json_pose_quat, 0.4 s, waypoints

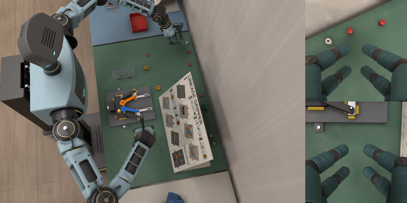R 343 -189 111, -1 40 -92, 100 2 0, 20, tips 19 -18 131, 19 18 131, -19 18 131, -19 -18 131. L 622 303 111, 46 -23 -86, -44 -90 1, 14, tips 19 16 130, 19 -15 130, -19 -15 130, -19 15 130. Base. Camera 346 -531 1371, 5 36 -93, 98 -18 -2
{"right": {"position": [0.343, -0.189, 0.111], "rotation": [0.148, -0.685, -0.699, -0.143], "gripper": 0.020, "thumb": [0.019, -0.018, 0.131], "index": [0.019, 0.018, 0.131], "middle": [-0.019, 0.018, 0.131], "ring": [-0.019, -0.018, 0.131]}, "left": {"position": [0.622, 0.303, 0.111], "rotation": [0.065, 0.939, -0.216, 0.259], "gripper": 0.014, "thumb": [0.019, 0.016, 0.130], "index": [0.019, -0.015, 0.130], "middle": [-0.019, -0.015, 0.130], "ring": [-0.019, 0.015, 0.130]}, "base": [0.000, 0.000, 0.000]}

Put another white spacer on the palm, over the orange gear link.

{"right": {"position": [0.343, -0.188, 0.110], "rotation": [0.149, -0.687, -0.697, -0.143], "gripper": 0.019, "thumb": [0.019, -0.017, 0.131], "middle": [-0.019, 0.019, 0.131]}, "left": {"position": [0.705, 0.346, 0.075], "rotation": [0.000, 0.923, 0.004, 0.384], "gripper": 0.022, "thumb": [0.019, 0.019, 0.131], "index": [0.019, -0.019, 0.131], "middle": [-0.019, -0.019, 0.131], "ring": [-0.019, 0.019, 0.131]}}
